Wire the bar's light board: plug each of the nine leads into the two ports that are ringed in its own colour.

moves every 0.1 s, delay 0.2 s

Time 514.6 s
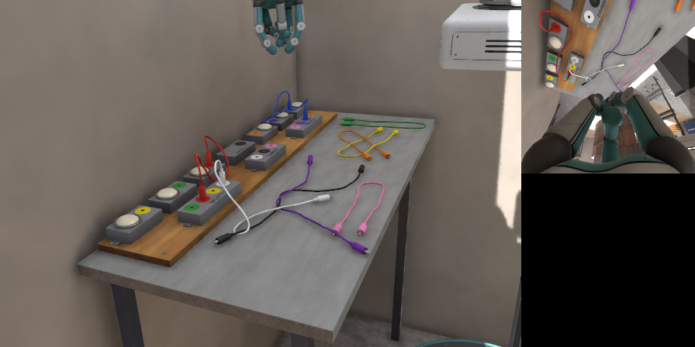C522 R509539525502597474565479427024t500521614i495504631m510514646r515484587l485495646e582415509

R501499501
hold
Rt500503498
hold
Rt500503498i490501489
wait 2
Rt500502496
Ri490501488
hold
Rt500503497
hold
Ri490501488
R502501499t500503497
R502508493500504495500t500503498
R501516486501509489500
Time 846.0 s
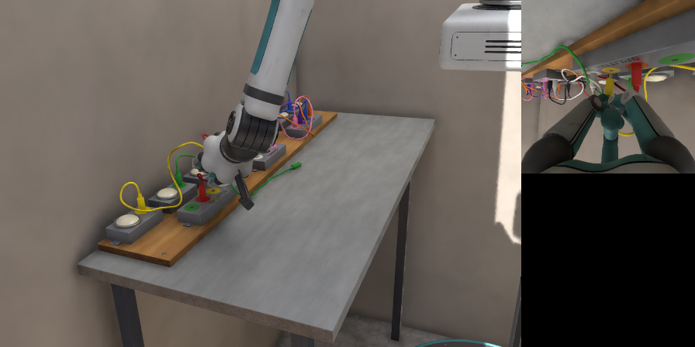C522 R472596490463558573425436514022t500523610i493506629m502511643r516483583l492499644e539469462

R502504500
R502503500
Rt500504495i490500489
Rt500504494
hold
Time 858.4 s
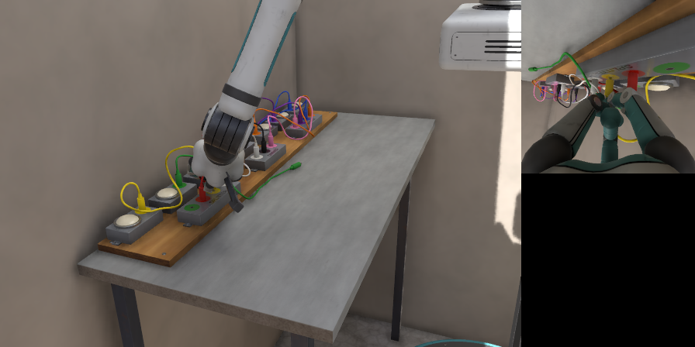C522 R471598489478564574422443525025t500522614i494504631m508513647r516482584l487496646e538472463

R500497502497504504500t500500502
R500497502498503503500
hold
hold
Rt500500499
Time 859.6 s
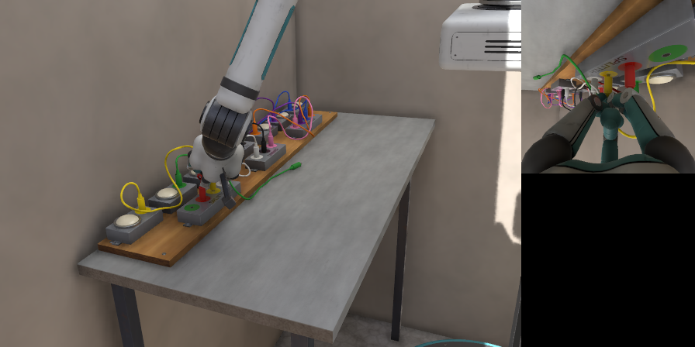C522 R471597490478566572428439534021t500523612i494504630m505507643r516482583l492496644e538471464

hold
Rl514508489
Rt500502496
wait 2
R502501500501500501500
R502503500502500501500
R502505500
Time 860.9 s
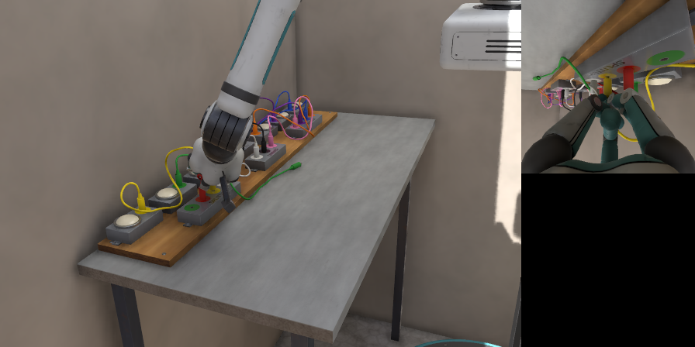C522 R470598489478565573429438533021t500523610i493505629m504508643r516482582l491498643e538473463

R502504501t500502497
R502506501
R502509501t500502498
R502511501
R503513501
R504514501
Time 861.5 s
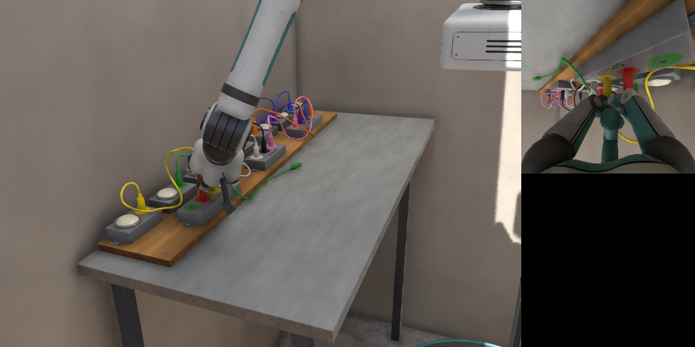C522 R470599489478564573429438533022t500523611i493505628m503509643r516482582l490500643e538473463

R503513500
R503513501t500502498i487500486
hold
hold
Ri488500486
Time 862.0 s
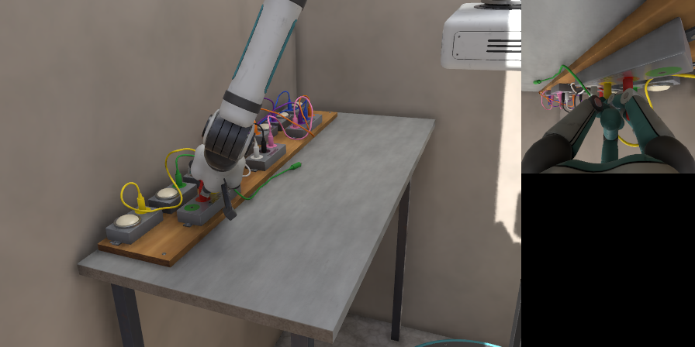C522 R471601488477564573429437533024t500523610i493505629m500513643r516482582l486503644e537476462

R502508503t500502498
R501501505
R500494507
R500494507
hold
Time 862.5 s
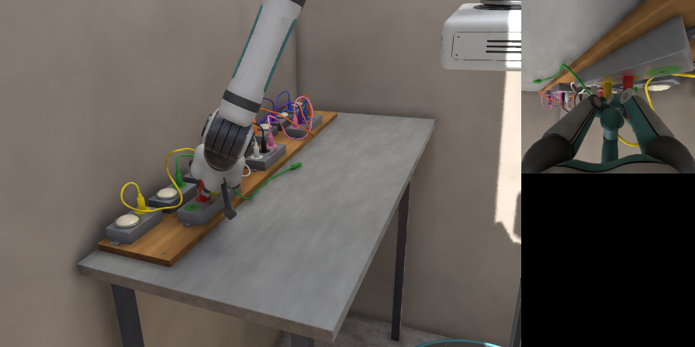C522 R471600488478564573429438533022t500523612i492505628m502511643r516482582l488501644e537475462

Rm490489490l514507490
Rt500502497l514508490
hold
Rt500499503i493500491m501502499l499500498
Rm505507500l492497500
Rt500499503
Rt500500504m505507500l492498500
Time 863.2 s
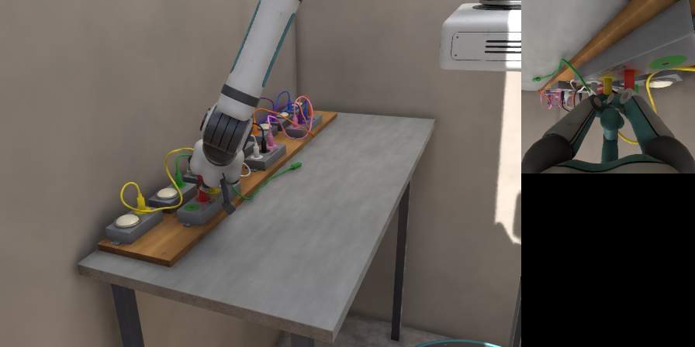C522 R470599489478565573429438533021t500523612i493505629m506507642r516482582l491497643e538473463

Rt500500503m502503503l498500502
Rm498498502l502501502
Rt500499501m496495501l505502501
Rt500499500m498497501l503501501
Rm500500502l501501502
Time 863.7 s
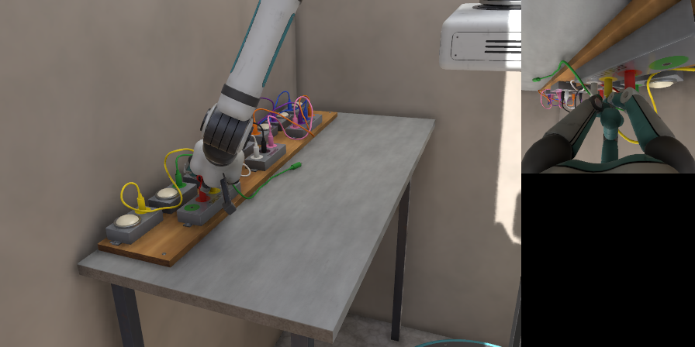C522 R470599490478565573429438533026t500523614i494504631m510514644r516482584l484494644e537473463

hold
hold
Rt500500502
R503492499
R507478496499499500500t500500502
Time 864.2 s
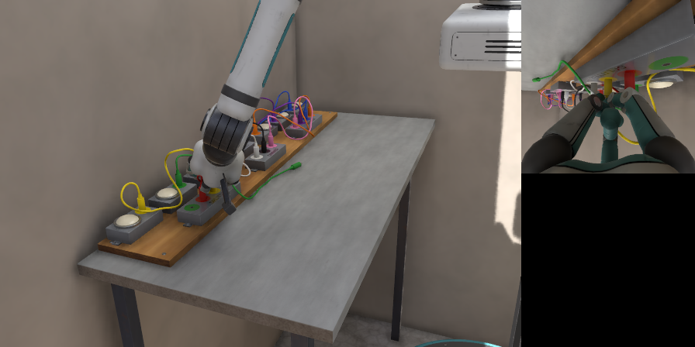C522 R470599490478565573428438533024t500522613i494504630m509512646r516482583l487496646e537473463

R514466498496496495500t500500502
R523460507492492487500
R528464517488490481500m499500500
R528474523484488479500t500499500
R527484527483488481500
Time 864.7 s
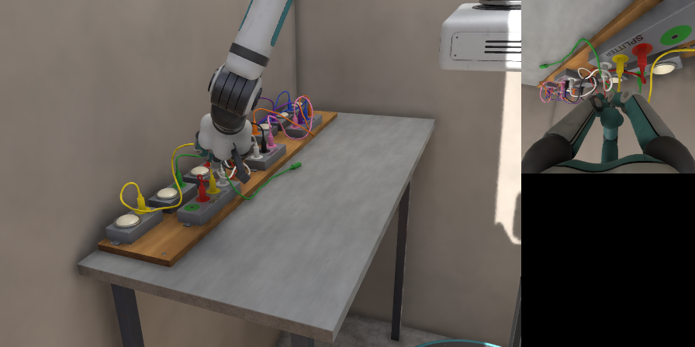C522 R477586490480573565419450531025t500523615i495503631m509512646r516482584l487496646e542458466

R526491529483487484500
R525495529483487488500
R524497529483487492500t500500501
R524499530484486495500
R524502531486486498500t500500502
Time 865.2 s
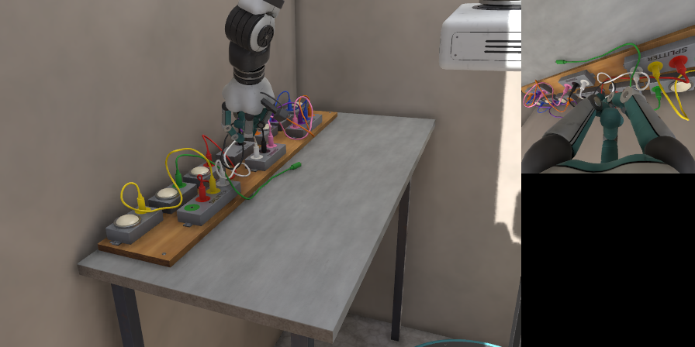C522 R491580503492593536403484519024t500522614i494503630m508512646r516482583l487496646e551438484

R524505531489487501500
R523506531491487503500t500500502
R523508531494487504500
R523511533496488505500
R521511529498490504500t500500499
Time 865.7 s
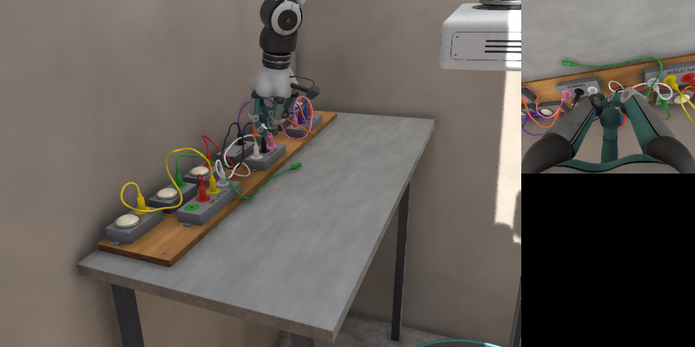C522 R503583519486598513401486499024t500522615i494503631m508512646r516482583l487496646e557431501

R513507519500494503500
R507504509501497502500
R504503506501498501500
R504503506501498500500t500500501
R504503507501498500500
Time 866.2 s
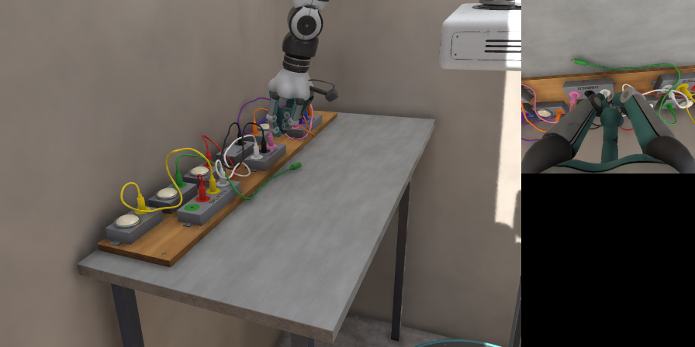C522 R510587529479597509403480487024t500522614i494503631m508512646r516482584l487496646e559431512

R505503507501498501500t500500501
R505503506500498501500t500500502
R505503506500498501500
R505502507
R505502508501499501500t500500499
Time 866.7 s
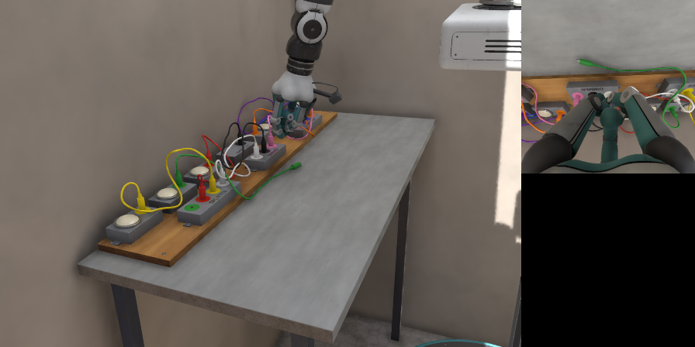C522 R511589532477597509404479483024t500522615i495503631m508512646r516482583l487496646e559433514

R505503507501499501500
R505504507502498501500
R507513514
R510524522503499501500t500500501
R507527521503500500500
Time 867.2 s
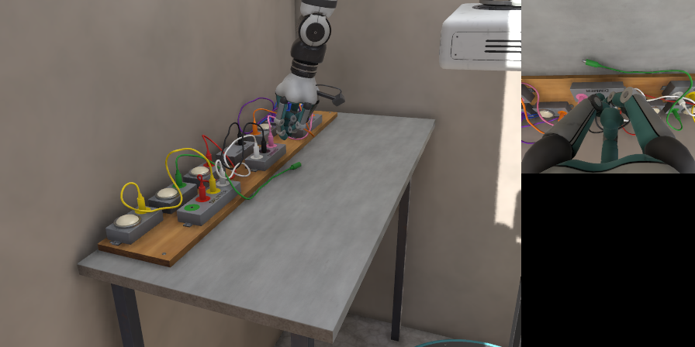C522 R513592536476597509405478480024t500522613i494503631m508512646r516482584l487496646e559434518

R501523515501501499500t500500501
R499514507t500500502
hold
hold
Rt500499500
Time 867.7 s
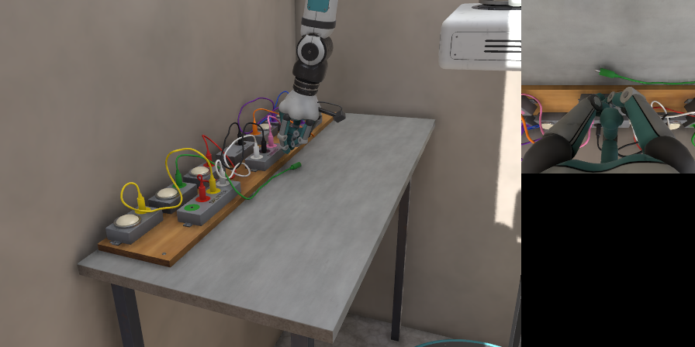C522 R515603543477597511404479480024t500522615i495503631m508512646r516482583l487496646e553444525

Rt500500499
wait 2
Rt500500501
hold
Rt500500501
Rt500500502
hold
R501500500
R501502500
R500507499t500500499
R499513499
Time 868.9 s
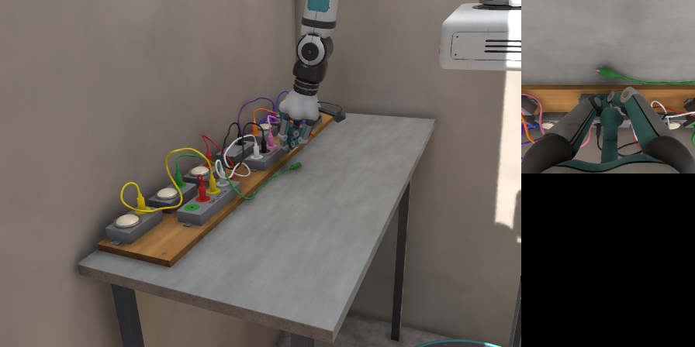C522 R515603543477597511404479480024t500522615i495503631m508512646r515482584l487496646e553444525

R497517500
R496518502
R498515502t500500501
R501512501
R501508501t500500501
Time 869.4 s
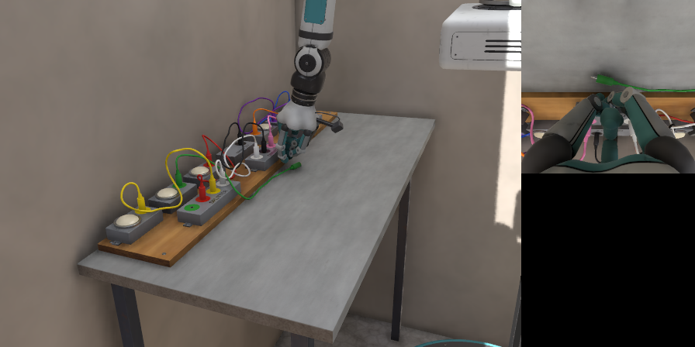C522 R513610543477597511404479480024t500522614i494503631m508512646r516482584l487496646e549450526

R501505500t500500501
R502503499t500500502
R505504498m500500501l499499501
R510504495t500499500m501500502l498499502
R515504492t500500499m502499502l499497502
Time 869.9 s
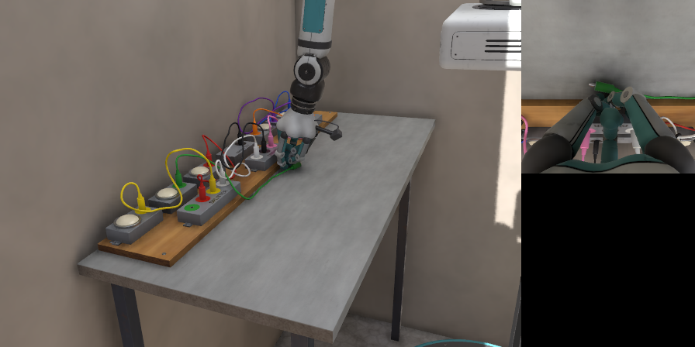C522 R513614543476596511404479480024t500522614i495503631m508512646r515482584l487496646e547454527

R519504490m506497502l500494502
R521504489m510495501l502490501
R522504488t500500501m513495501l503487501
R522504488
R521505488
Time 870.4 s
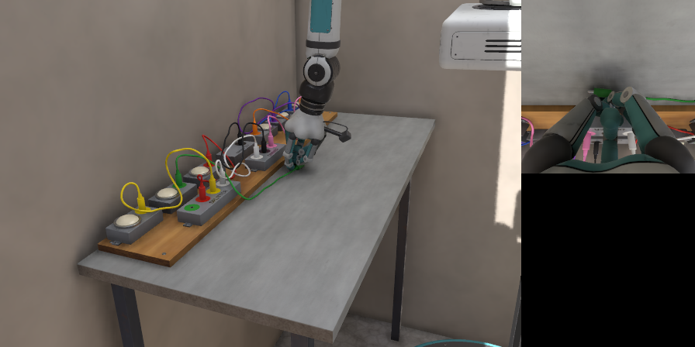C522 R518614540475596512405478480023t500522613i494503631m505512647r516482584l485499647e548453527

R520505489
R516505491
R510505495
hold
hold
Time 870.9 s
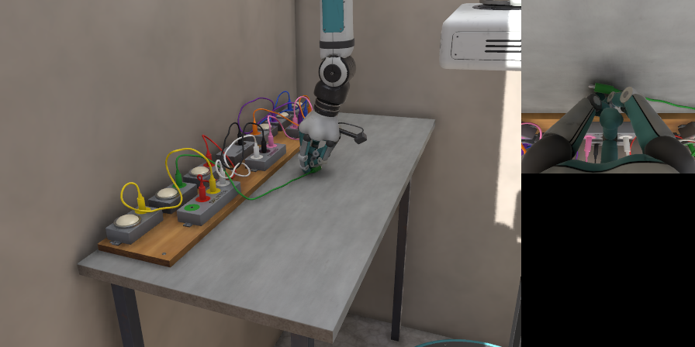C522 R526614536475596512405478480023t500522614i494503630m510509646r515482583l488494647e548452525

hold
hold
hold
R502496500500500500500
R498486502
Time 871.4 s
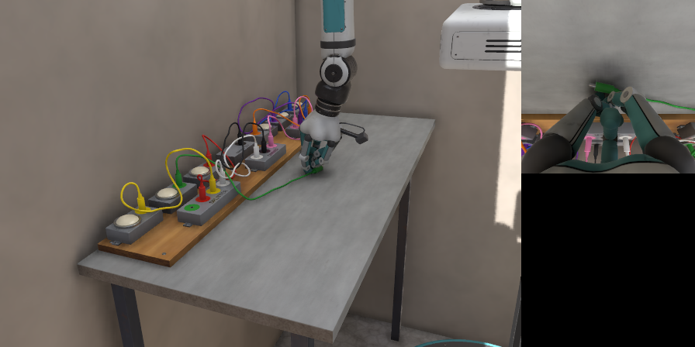C522 R526614535476596512405478480023t500522614i495503631m510509646r515482584l488494647e548452525

R487477508t500500502m494505500l497507500
R480475513m492504499l498509499
R477490515499500499500l499506499
R485502510
hold
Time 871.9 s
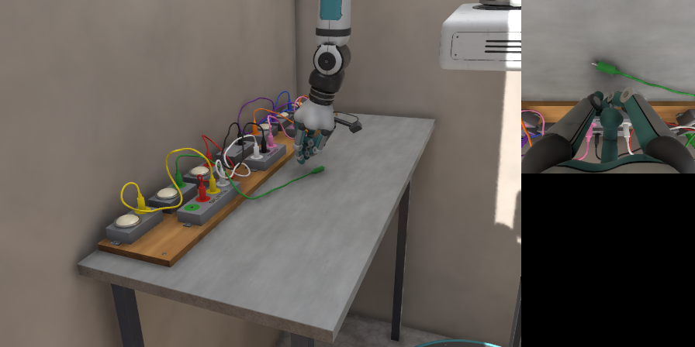C522 R522606538476596512405478480024t500522616i494503630m510511647r515482583l487494647e552445524

Rt500500499
hold
R501499501
R498499502
R496499503t500500501
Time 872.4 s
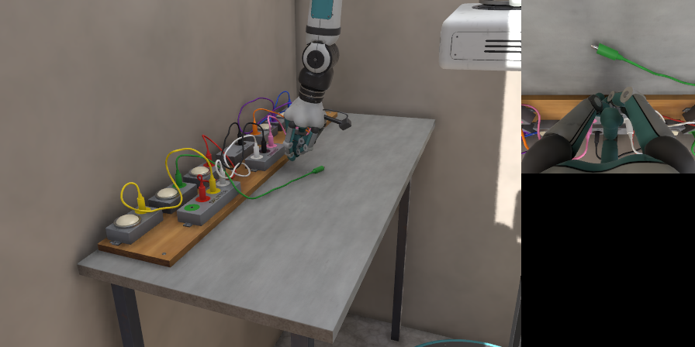C522 R518607541477597511404479480024t500522614i495503631m508511646r515482584l487496647e551446525

R494499504
R493502505t500500501
R493509505t500500502
R495515504
R498514502
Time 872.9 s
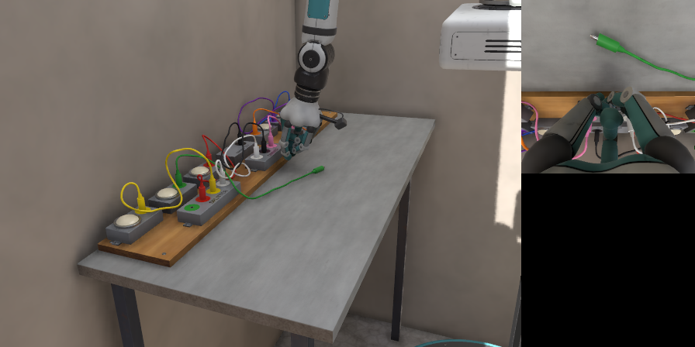C522 R515607542476597511404479480024t500522615i494503630m508511646r515482583l487496647e551447525

R501511501
R501507500t500500499
R502505500
R503503499
R507503497l499500500
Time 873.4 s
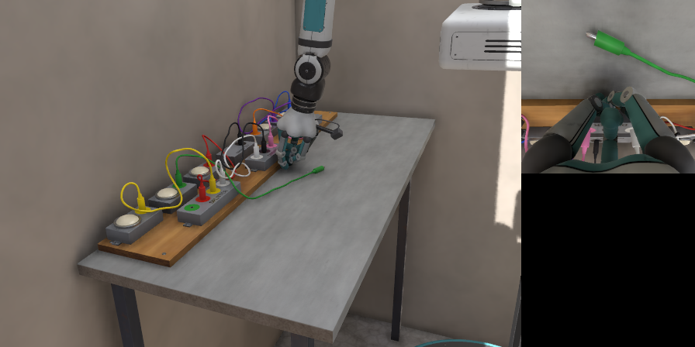C522 R513614543477597511404479480024t500522614i495503631m508511646r515482584l487496647e548454527

R512503494m501500501l498499501
R517503491t500500501m503499501l499497501
R519503489m506497502l500494502
R520503489t500500502m509497502l501491502
R520503489m511496502l502489502
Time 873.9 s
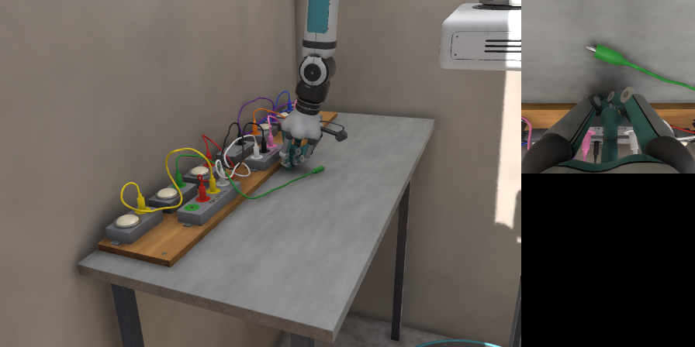C522 R516614541476596511404478480023t500522614i494503630m505512646r515482583l486498646e548453527

R521503489
R521504488
R519504489
R513505493
hold
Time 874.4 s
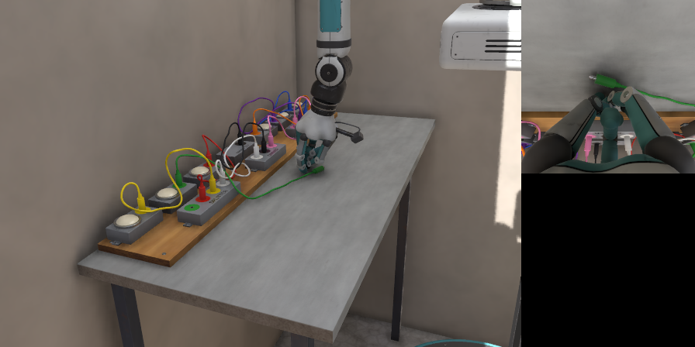C522 R525614536475596512405478480023t500522615i495503631m510509647r515482584l487495647e548452526

Rt500500499m498503500l499501499
Rt500500499m496505499l498502498
Rt500500501m495507499l498502498
Rt500500501m496506500
Rt500500502m499504502l501498501
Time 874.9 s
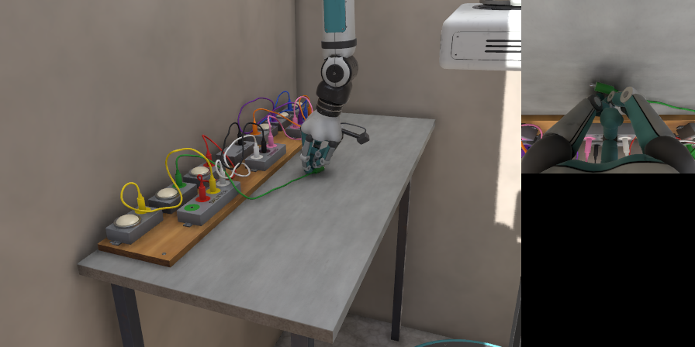C522 R527614535476596511404478480023t500522614i495503631m508511646r515482584l486497646e548452525

Rm504501503l502496502
Rm507495503l507495501
hold
hold
Rt500500499m504499500l497499501
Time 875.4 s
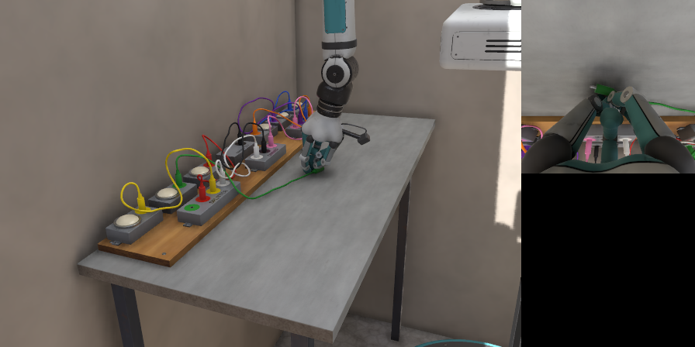C522 R527614535476596511404478480024t500522615i495503631m505513646r515482584l487497646e548452525

Rm506499499l495499501
Rm509499499l492499501
R503503499m510499499l491497502
Rt500500501m510500501l491496503
Rm508502504l492495505
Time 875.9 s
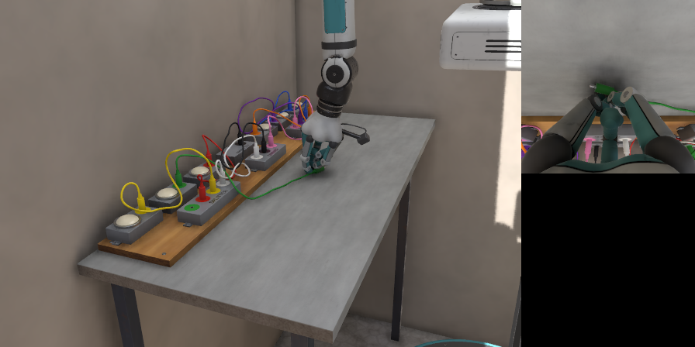C522 R527614535476596511404479480023t500522614i495503631m508510645r515482584l487497645e548452525

hold
hold
hold
Rt500501500m495504502l503499500
Rm491504502l505498501
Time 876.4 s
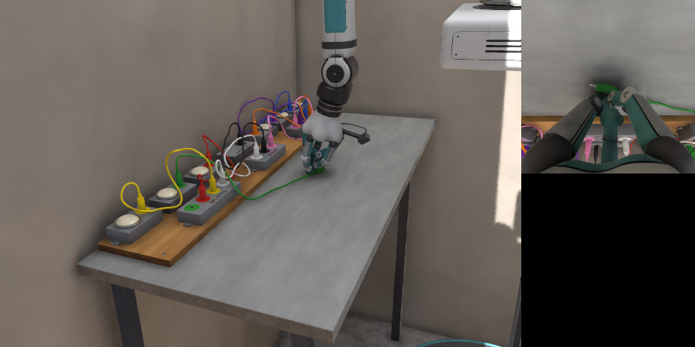C522 R527614535476596511404479480024t500522614i495503631m511509645r515482584l484496646e548452525

Rm488505501l507498500
Rm491505501l508497499
Rt500500501m501500500l507495499
Rm506497500l506494499
Rt500500501m508497500l503493500
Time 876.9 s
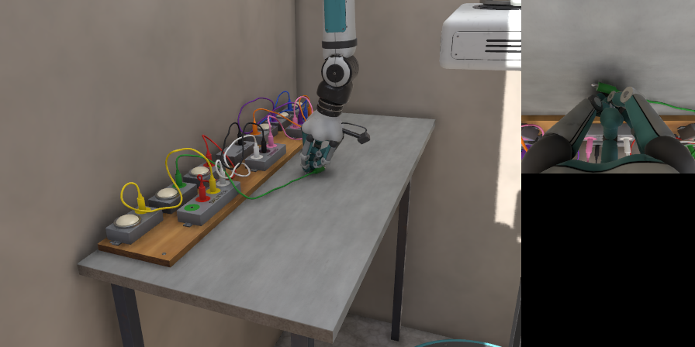C522 R527614535476596512404479480025t500522615i495503631m500515647r515482584l488497647e548452526

R502501498499499499500t500500501l498492500
R501490496499495498500m504499500l494493501
R500477495498490495500m505499500l492496501
R498472494498483489500t500500499m502500500l494502501
R496477494498476484500m500501500l499505500
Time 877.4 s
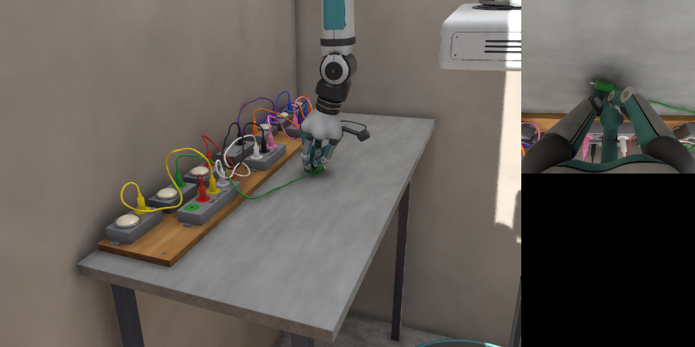C522 R527611534478597510405481476024t500522615i495503631m509511647r515482584l488490646e548450525

R495483493499473481500m498501500l501505500
R495487493501473480500l502503500
R496490494503474479500
R496492494505474479500t500500501
R497494493506474478500i491502490
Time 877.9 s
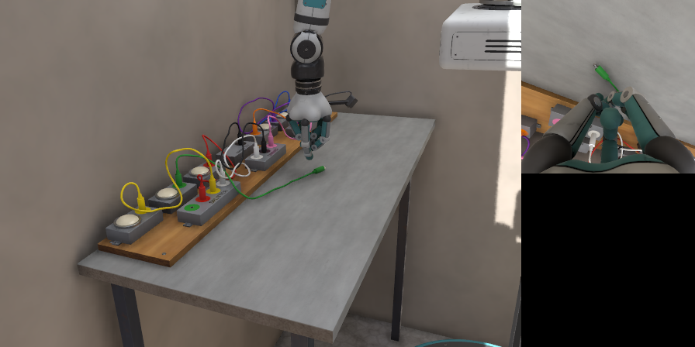C522 R526601530506600505423508437024t500522614i495503631m509512647r515482584l486495647e552442518

R497495493508474478500t500500502
R497497493509475478500
R498499493510476478500
R498501493510478480500
R498503493510482483500t500500499
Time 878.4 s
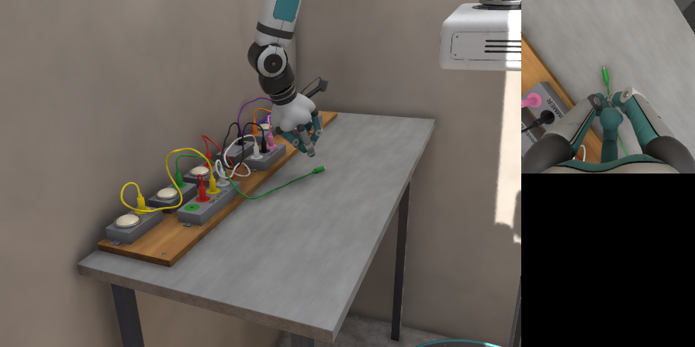C522 R524599527537588528469541414024t500522615i495503631m508512647r515482584l486495647e543449505

R499508495508487488500
R500513496505492492500
R501510498502496496500
hold
hold
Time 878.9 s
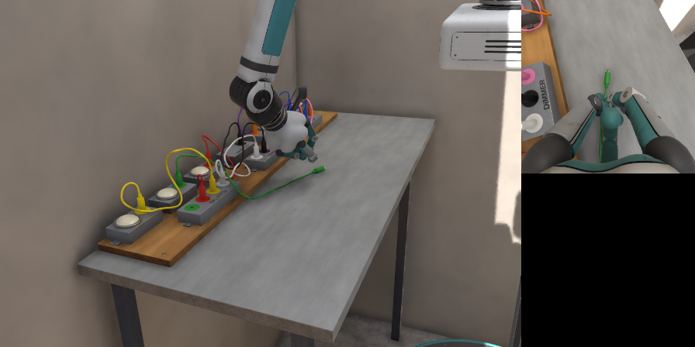C522 R523602525547572550503556417024t500522614i495503631m508512647r515482584l486495647e536463494

Rt500500501
Rt500497507i502498505m505507500l492498500
Rt500483522i514494511
Rt500483516i511496507m505507500l492498500
Rt500487506i510498503m505507499l492497499
Rt500487506i510498502m506507500l491497500
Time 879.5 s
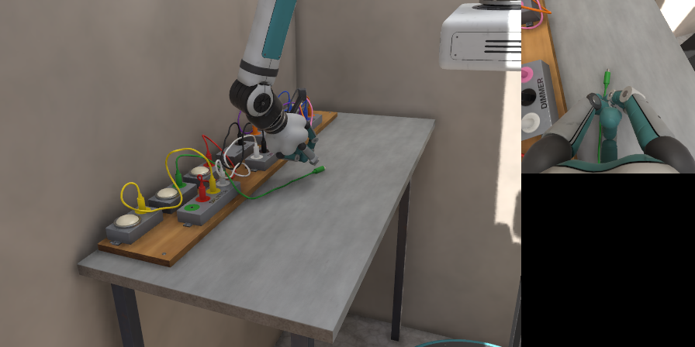C522 R523603525547572551504556417023t500517624i499500637m511516646r514482587l481494646e535464493

Rt500487505i511498503m506509501l490497501
Rt500487504i512497503
Rt500487503i512496503m503504500
Rt500484504i512496503l498499500
Rt500475510i512496502
